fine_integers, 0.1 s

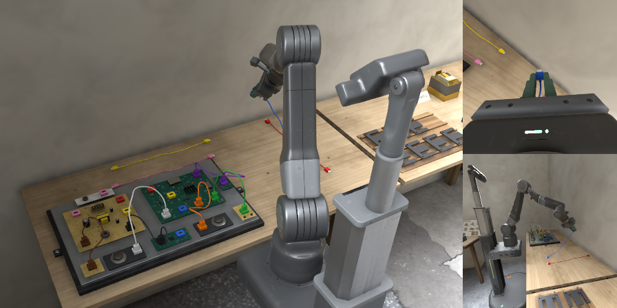R 669 -223 211, 68 10 -73, 56 -71 43, 15. Base. Camera -741 671 1206, 69 -39 -61, -48 -88 2
66869,-22305,21119,25229,10923,10553,1482,0,0,0

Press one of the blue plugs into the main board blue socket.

66704,-20460,24164,23969,12868,10291,0,-12,14,0
